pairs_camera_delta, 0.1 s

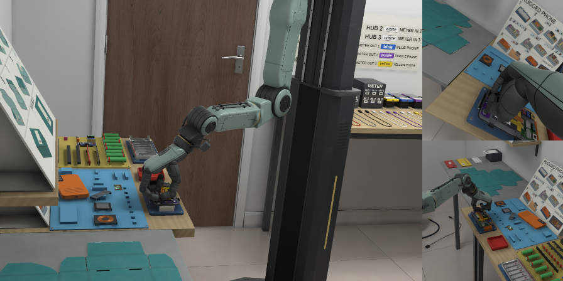R -149 173 1719, -4 98 18, -97 1 -25, 0, tips 22 45 129, 25 68 130, 8 52 89, -13 48 80. Camera 705, 9 -95 -29

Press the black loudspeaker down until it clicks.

position x=-1 y=+6 z=+2 rotation rx=-0.2 ry=-0.6 rz=+0.2 grip=+1 thumb thumb_x=+0 thumb_y=+0 thumb_z=+0 index index_x=+0 index_y=+0 index_z=+1 middle middle_x=+0 middle_y=+0 middle_z=+0 ring ring_x=+0 ring_y=+0 ring_z=+0
